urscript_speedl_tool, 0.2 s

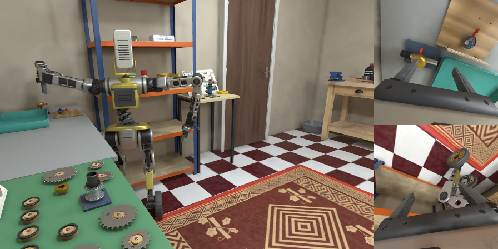R -34 642 1807, -33 94 10, -28 0 -96, 110. L -1122 252 1856, -1 100 0, 61 0 -79, 86. Base. Camera 1244, 0 28 96, 100 2 0

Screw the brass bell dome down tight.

speedl(in_tool([0.000, 0.000, 0.000, 0.00, 0.00, 0.00]), a=5) # right
rq_move(0) # right
speedl(in_tool([0.062, 0.093, -0.047, 0.00, 0.02, -0.52]), a=5) # left
rq_move(49) # left
set_base([0.000, 0.000, 0.00])
